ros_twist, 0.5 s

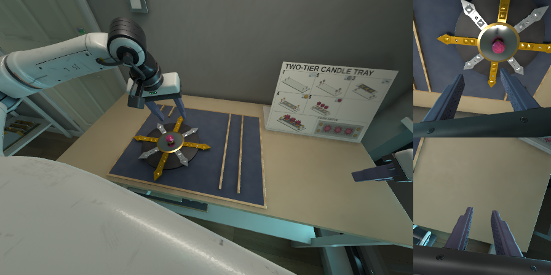R 437 -291 177, 32 -4 -95, 36 -92 16, 35. L 437 290 177, 31 4 -95, -43 90 -11, 69. Base. Head 23 50. Camera 140 30 509, 58 25 -77, 39 -92 0

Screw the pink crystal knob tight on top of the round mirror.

finished: true
